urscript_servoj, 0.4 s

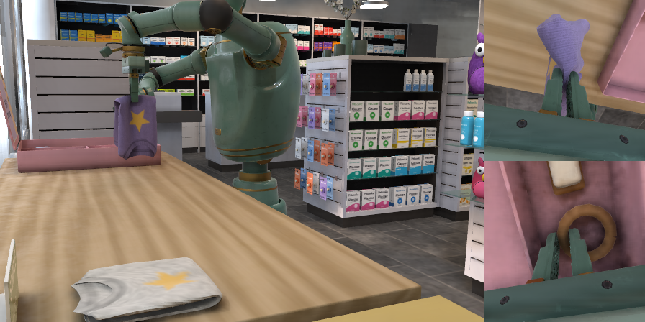R joints 76 53 -97 122 71 -86 104, 442 -219 30, 33 -1 -94, -2 -100 0, 15. L joints 115 40 -103 101 134 -103 91, 495 184 232, 1 -1 -100, -1 -100 1, 7. Torso joints 307. Base. Camera 797 1653 267, -40 -90 -15, -91 41 1
servoj([1.3311, 0.9306, -1.6926, 2.1336, 1.2311, -1.4955, 1.8150]) # right
rq_move(221) # right
servoj([2.0107, 0.6901, -1.7931, 1.7576, 2.3463, -1.7992, 1.5880]) # left
rq_move(238) # left
set_torso([0.307])
set_base([0.000, 0.000, 0.0000])

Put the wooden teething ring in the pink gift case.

servoj([1.3333, 0.9221, -1.7286, 2.1157, 1.1940, -1.4581, 1.8171]) # right
rq_move(255) # right
servoj([2.0128, 0.6900, -1.7931, 1.7579, 2.3483, -1.8004, 1.5894]) # left
rq_move(240) # left
set_base([0.000, 0.000, -0.0001])
